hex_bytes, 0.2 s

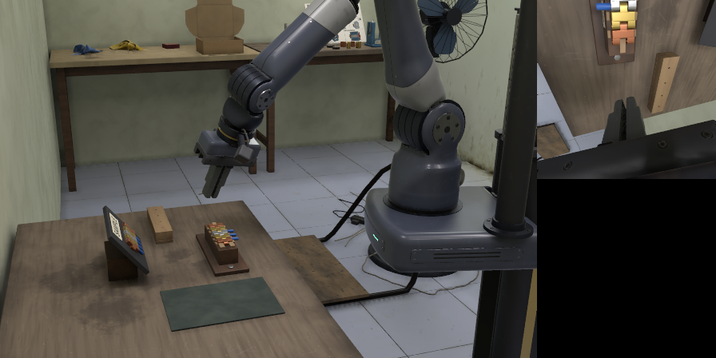R -111 407 1144, -37 91 18, -80 -22 -56, 4. Camera 490, 0 32 95, 100 0 0

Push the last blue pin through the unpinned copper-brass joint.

93878179968C6A43D0FC0
